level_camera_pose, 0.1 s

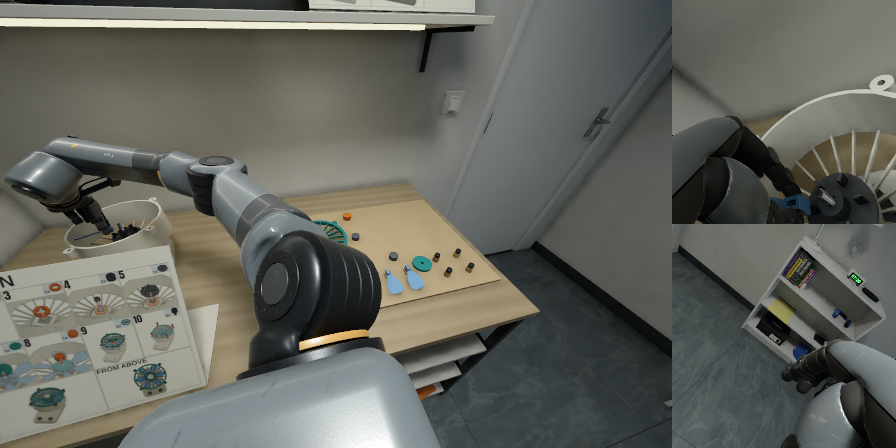R 439 287 -252, 0 100 0, 97 0 25, 96, tips 17 -13 122, 29 106 123, 6 107 125, -18 107 121. L -627 391 460, -5 100 2, 78 5 -62, 1, tips 16 -33 124, 24 -55 125, 6 -45 66, -13 -42 58. Base. Head 76 40. Camera 554, 0 64 77, 100 0 0
R610572187500600500597500525096t500500500i500500500m500500500r500500500 L343598365495600502578505438001t500500500i500500500m500500500r500500500 B500500500 E500500

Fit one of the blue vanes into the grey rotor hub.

R610572187500600500597501525096 L343598366494600503578506438000t501493498i499508497m500501500
